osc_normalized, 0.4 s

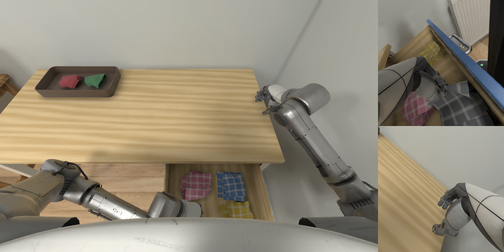R 590 -318 991, 16 2 -99, 98 14 17, 51, tips 13 17 134, 25 84 135, 7 84 135, -11 84 132. L 182 -1 741, 0 13 -99, 0 99 13, 0, tips 16 -39 136, 26 -53 136, 6 -55 137, -11 -51 131. Base. Head 0 56. Camera 125 -1 1522, 56 0 -83, 0 -100 0

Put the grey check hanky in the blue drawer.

[0.000, 0.000, 0.000, 0.000, 0.000, 0.000, 0.03, 0.000, 0.000, 0.000, 0.000, 0.000, 0.000, 0.000, 0.000, 0.000, 0.000, 0.000, 0.000, -0.001, -0.106, -0.060, 0.043, 0.003, 0.004, 1.00, 0.000, 0.000, 0.000, 0.000, 0.000, 0.000, 0.000, 0.000, 0.000, 0.000, 0.000, 0.000, 0.000, 0.000, 0.000, 0.000, 0.000]
